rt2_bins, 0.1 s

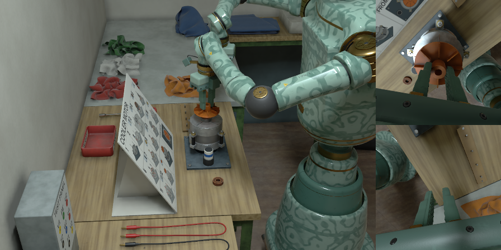R 423 -171 196, 0 0 -100, 96 -28 -1, 16. L 485 24 186, 1 -1 -100, -83 -56 0, 25. Base. Camera 634 1358 946, -5 -84 -53, -100 7 -1

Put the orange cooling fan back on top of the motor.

0 128 128 128 128 128 128 217 128 128 125 128 128 128 255 128 128 128
